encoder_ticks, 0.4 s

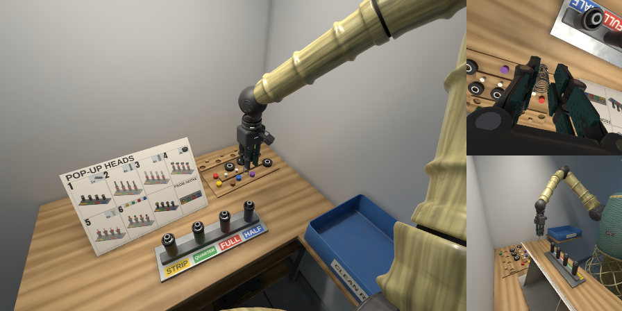R joints 150 34 15 119 -53 -48 27, 636 -303 229, 1 0 -100, -19 98 0, 23. Torso joints 652. Base. Camera 130 -34 712, 72 -30 -63, -38 -93 0
3759,2435,2213,3401,1446,1500,2350,23,652,0,0,2048

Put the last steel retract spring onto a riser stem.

3828,2419,2219,3530,1439,1523,2400,10,652,0,0,2048
